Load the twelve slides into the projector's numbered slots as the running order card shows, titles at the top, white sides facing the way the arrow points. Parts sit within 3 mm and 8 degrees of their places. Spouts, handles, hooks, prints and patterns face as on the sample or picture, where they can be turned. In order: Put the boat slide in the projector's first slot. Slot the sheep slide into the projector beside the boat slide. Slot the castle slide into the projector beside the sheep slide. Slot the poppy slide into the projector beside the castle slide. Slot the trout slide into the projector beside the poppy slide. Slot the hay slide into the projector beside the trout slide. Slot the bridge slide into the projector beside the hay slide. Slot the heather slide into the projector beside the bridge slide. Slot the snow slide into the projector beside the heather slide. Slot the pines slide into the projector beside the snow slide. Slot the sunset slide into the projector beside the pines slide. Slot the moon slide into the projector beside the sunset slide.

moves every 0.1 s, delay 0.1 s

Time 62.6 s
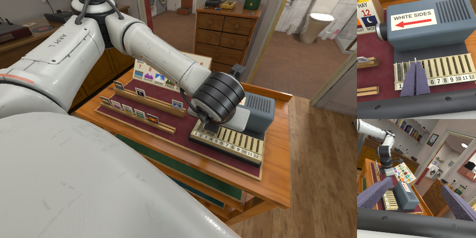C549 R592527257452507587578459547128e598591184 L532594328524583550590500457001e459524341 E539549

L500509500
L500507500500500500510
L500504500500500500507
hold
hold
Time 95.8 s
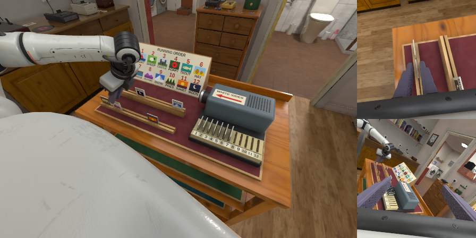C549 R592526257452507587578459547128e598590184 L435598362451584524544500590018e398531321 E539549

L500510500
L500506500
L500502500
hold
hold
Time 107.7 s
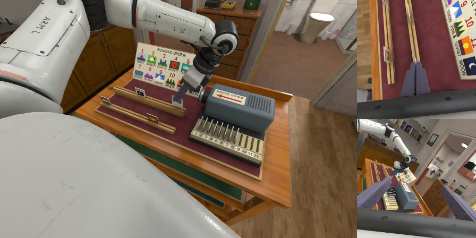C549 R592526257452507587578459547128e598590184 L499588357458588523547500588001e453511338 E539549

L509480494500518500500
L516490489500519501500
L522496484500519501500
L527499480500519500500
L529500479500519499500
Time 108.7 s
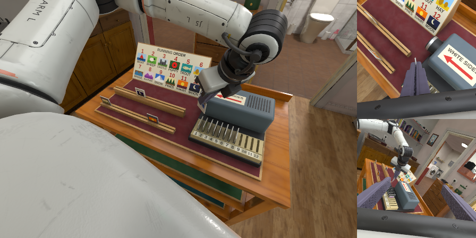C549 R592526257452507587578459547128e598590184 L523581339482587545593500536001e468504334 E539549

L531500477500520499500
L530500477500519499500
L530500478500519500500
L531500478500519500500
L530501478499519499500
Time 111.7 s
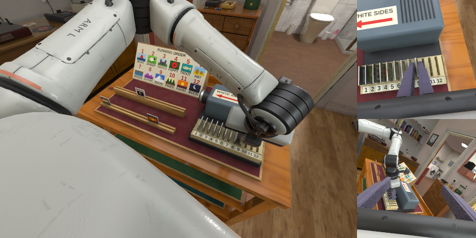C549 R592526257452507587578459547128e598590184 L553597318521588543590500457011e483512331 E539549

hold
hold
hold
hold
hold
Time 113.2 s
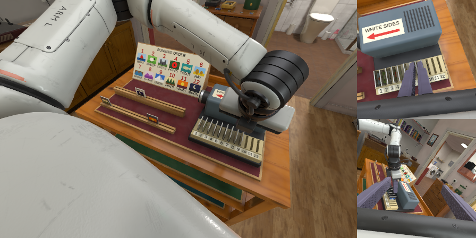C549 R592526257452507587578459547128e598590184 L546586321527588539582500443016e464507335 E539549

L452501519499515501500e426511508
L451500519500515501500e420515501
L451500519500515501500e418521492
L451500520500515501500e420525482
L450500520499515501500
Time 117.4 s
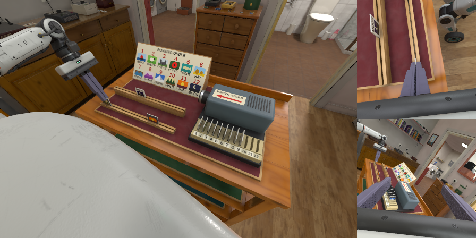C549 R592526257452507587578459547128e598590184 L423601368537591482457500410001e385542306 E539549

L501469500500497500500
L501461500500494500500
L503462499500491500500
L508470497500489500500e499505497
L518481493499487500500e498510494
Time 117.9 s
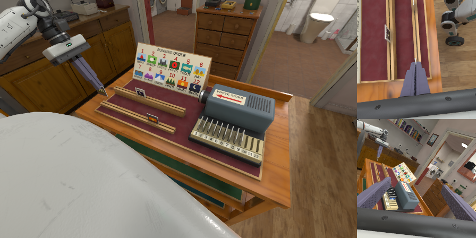C549 R592526257452507587578459547128e598590184 L424584367538591487467500406001e385543305 E539549

L528490490499487500500
L538496486500487500500
L545499483500487499500
L548500481499487499500
L550500481499487499500e499502498
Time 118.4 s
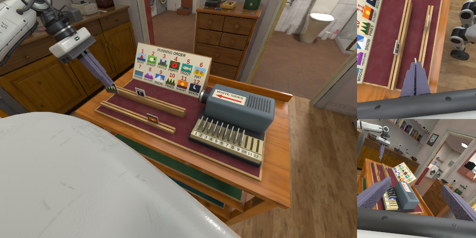C549 R592527257452507587578459547128e598590184 L443580360540592497491500400001e383546301 E539549

L551500481500487499500e502501503
L550500481500487499500e503495507
L550500481499487499500e505490512
L550500481499487499500e509487517
L550499481500487499500
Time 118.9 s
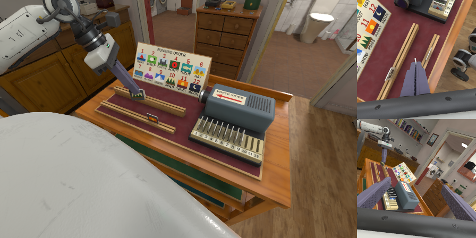C549 R592526257452507587578459547128e598590184 L470579350539592507516500401001e386542306 E539549

L550500481500487499500
L550501481499487499500
L551500481499487499500
L551500481500487499500
L550500481500487499500
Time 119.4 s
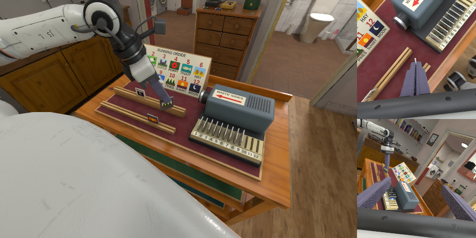C549 R592527257452507587578459547128e598591184 L497580339537592516540500408001e401527323 E539549

L550500481500487499500e556462530
L550500481500487500500
L549500481500486500500
L549500481499486499500
L549500481499487499500
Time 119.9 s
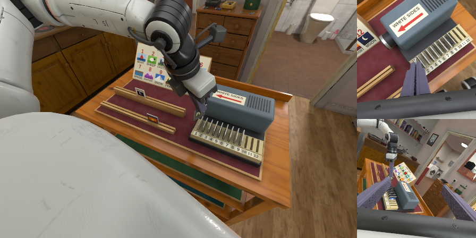C549 R592527257452507587578459547128e598590184 L524580329531592526562501422001e436509336 E539549

L549500481500487499500e570481498
L548500481500487499500e567484491
L545500482500487499500e562489487
L538502485500487499500
L530504489500487499500
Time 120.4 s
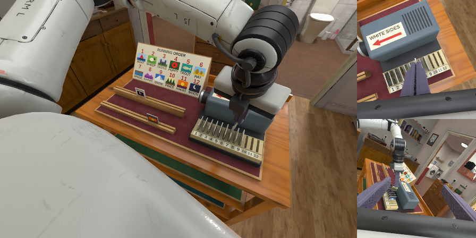C549 R592527257452507587578459547128e598591184 L550580319524591533580501440001e472502331 E539549

L519512493500488499500
L510520496500490499500
L504521499500493500500
L501516500500495500500
L500508500
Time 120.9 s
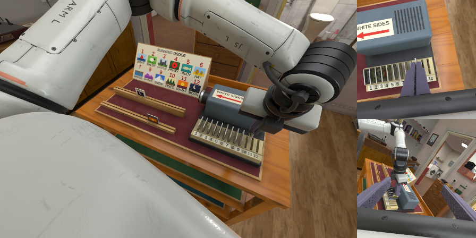C549 R592527257452507587578459547128e598591184 L557588316517591537590501456001e484505328 E539549

hold
hold
hold
L499503500
L499507500
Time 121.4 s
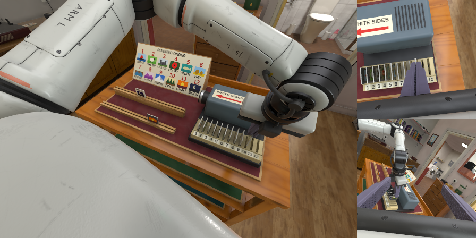C549 R592527257452507587578459547128e598591184 L557590316518591537590500457001e484506328 E539549

L499510500
L500510500
L500511500
L500511500
L500509500
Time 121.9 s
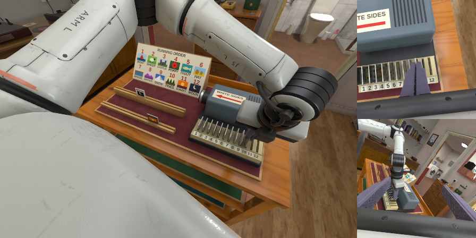C549 R592527257452507587578459547128e598591184 L557596316517591537590500457001e485509329 E539549

L500506500500500500510
L500504500500500500507
hold
hold
hold
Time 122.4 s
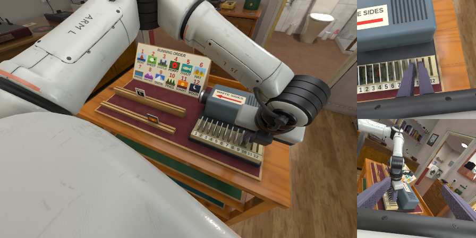C549 R592527257452507587578459547128e598591184 L557598316517591537590500457010e486510329 E539549

hold
hold
hold
hold
hold
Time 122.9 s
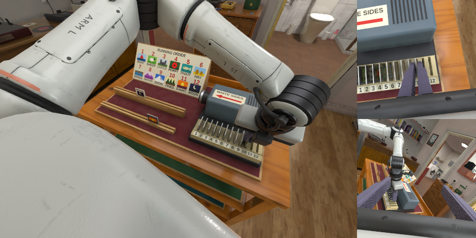C549 R592527257452507587578459547128e598591184 L557598316518591537590500457007e486510329 E539549

hold
L500491500
L500482500e495489498
L499478500500502500500e492486498
L497478501500506500511
L490484504500511500500
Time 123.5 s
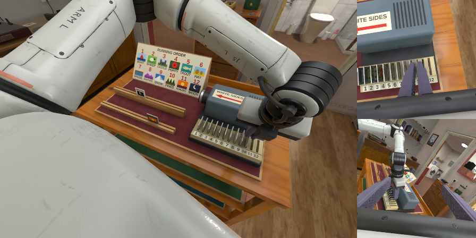C549 R592527257452507587578459547128e598590184 L557590316519591536589500454007e482505329 E539549

L482492506501516500500
L473496510501519499500
L465499512501520499500
L461500513500519499500
L460500513500519500500e436509506
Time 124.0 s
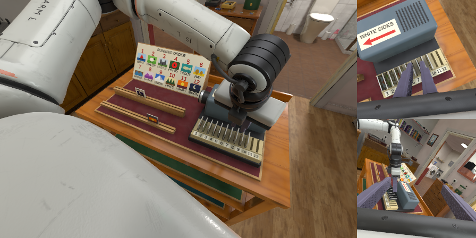C549 R592527257452507587578459547128e598590184 L543586321531590530570500428018e455507336 E539549

L460500513501519500500
L460500513501519500500
L460500514501519500500
L459500514500520500500
L459500513500520500500
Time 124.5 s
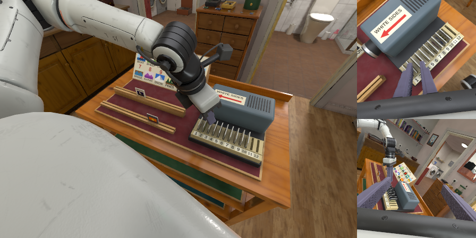C549 R592526257452507587578459547128e598590184 L521586328540590517540500408018e418518332 E539549

L459500514501519499500
L459501514501519499500
L459501514501520500500
L459502513500520500500
L460505513500520500500
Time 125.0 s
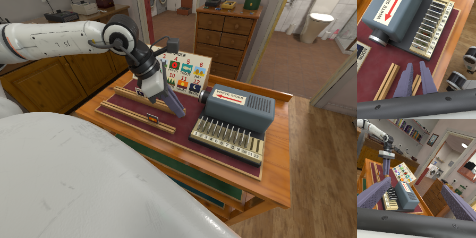C549 R592526257452507587578459547128e598590184 L498586335546589502504500400018e393534316 E539549

L462509513501520500500
L465513512501520500500
L471515509500519500500
L478514507500518500500e501504499
L486510504501514500500
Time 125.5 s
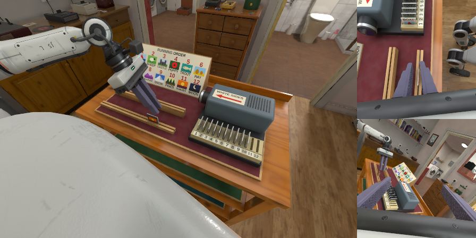C549 R592526257452507587578459547128e598590184 L480592341545588484468500405018e388540310 E539549

L493506502501509500500
hold
L500501501500501501500
hold
hold
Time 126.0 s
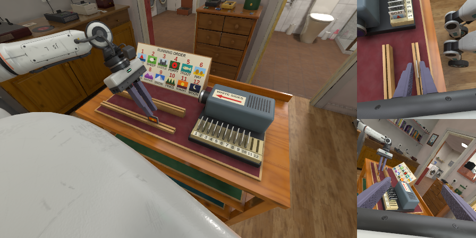C549 R592527257452507587578459547128e598591184 L477595342543588480457500410018e388539311 E539549

L500506500
L499511499
L499514500
L499514500500500500482
L500510500
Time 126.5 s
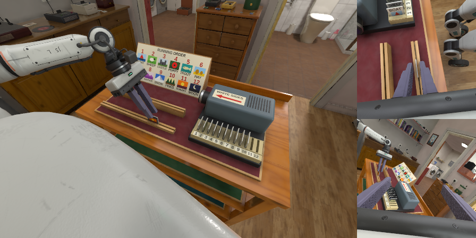C549 R592527257452507587578459547128e598591184 L477600342542588479457500410018e388539310 E539549

L500505500
L500502500
L500501500
hold
hold
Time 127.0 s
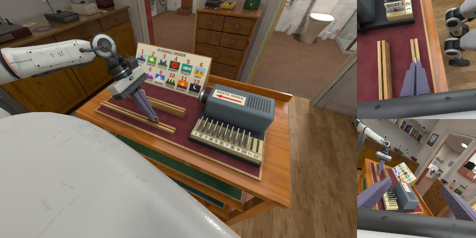C549 R592527257452507587578459547128e598591184 L477602342542588480457500410001e388539310 E539549

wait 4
L500501500
hold
hold
L500493500
L500482500
L501469500500496500500
L501461499500491500500
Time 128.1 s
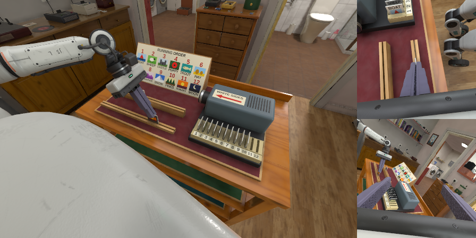C549 R592527257452507587578459547128e598591184 L477597342543588480458500409001e388539310 E539549

L504463499500486500500
L508471498500483500500
L519481494500481500500
L530489490500481500500
L541496487499481500500
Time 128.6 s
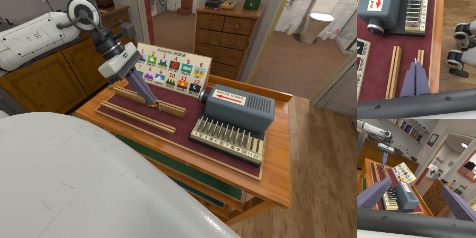C549 R592527257452507587578459547128e598591184 L483581340546589494486501401001e388539310 E539549

L548499485499481499500
L551500484500480499500
L551500483500480499500e537467533
L551500483499481499500
L551500483500480500500
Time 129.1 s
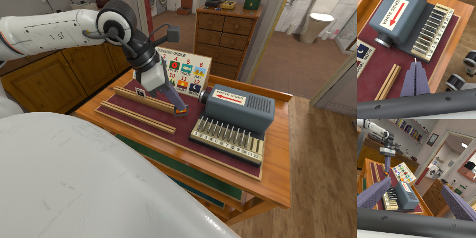C549 R592527257452507587578459547128e598590184 L509580331545588511523501403001e406522327 E539549

L552501482500480500500
L552500483500481499500
L551500484499481499500e580469509
L551500483499480499500
L551500483500480499500
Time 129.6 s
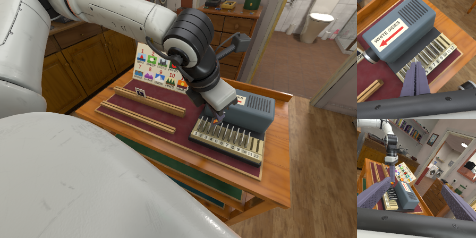C549 R592527257452507587578459547128e598590184 L537580322538589526556500417001e449504335 E539549

L548500484500480499500
L540502486500480499500
L531505489500481499500e553496480
L521512493500482499500
L512519496500484500500
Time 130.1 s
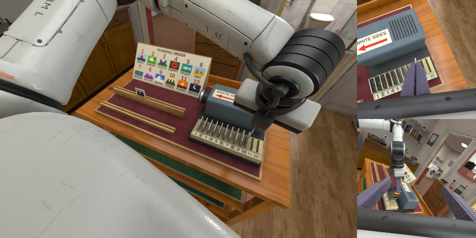C549 R592527257452507587578459547128e598591184 L559582315526588539583500444001e482501327 E539549

L505520499500489500500
L501515500500494499500
L499508500
L500502500500499500500
hold
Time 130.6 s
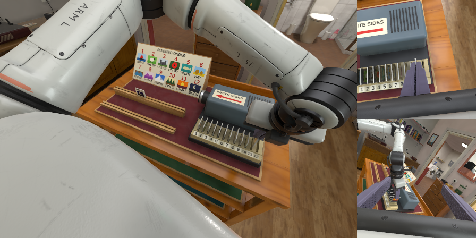C549 R592527257452507587578459547128e598591184 L561590314521588542590500457001e489504325 E539549

hold
L500503500
L500506500
L500509500
L500510500
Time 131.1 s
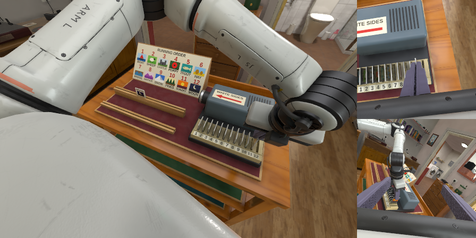C549 R592527257452507587578459547128e598591184 L561591314520588543590500457001e489506325 E539549

L500511500
L500510500
L500509500
L500506500500500500510
L500503500500500500507
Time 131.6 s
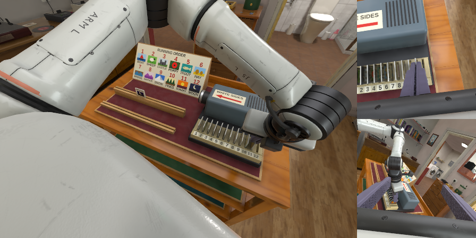C549 R592527257452507587578459547128e598591184 L561597314520588542590500457001e491508325 E539549

L500502500
hold
hold
hold
hold
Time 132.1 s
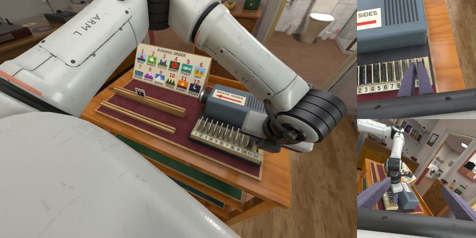C549 R592527257452507587578459547128e598591184 L561597314520588542590500457007e491509325 E539549

hold
hold
L500491500
L500482500
L499478501500498500500
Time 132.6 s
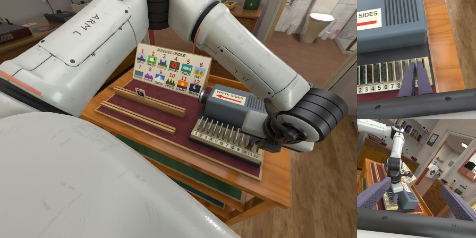C549 R592527257452507587578459547128e598591184 L561595314520588542590500457007e490507325 E539549

L496480502500495500511e495486496
L488485507501490500500
L479491513501485500500
L468497520501483500500
L459500525501482500500
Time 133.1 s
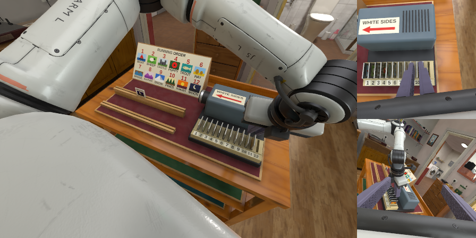C549 R592526257452507587578459547128e598590184 L554586318513588546596500474018e485502326 E539549

L455500528501482500500
L453500529501482500500
L453500529501482501500e468497510
L453500529501482501500e468498508
L453500529501482501500e465500508
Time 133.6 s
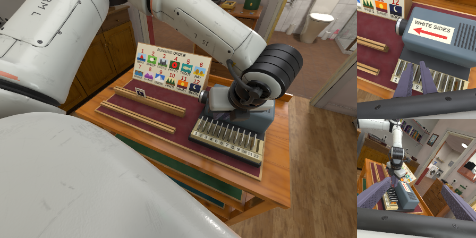C549 R592526257452507587578459547128e598590184 L529586334497587549600500507018e467501332 E539549

L453500529501482501500e464501507
L453500528501482501500
L454500528501482501500
L453500529501482501500
L453500529501483501500
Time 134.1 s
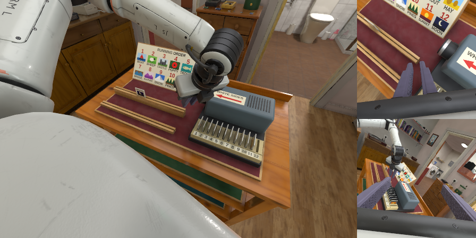C549 R592526257452507587578459547128e598590184 L503587349480586546591500540018e446504335 E539549

L453500528501483501500e465507499
L454499528501482501500
L454500529501482501500e467518499
L454502529501482501500
L455504527501482501500
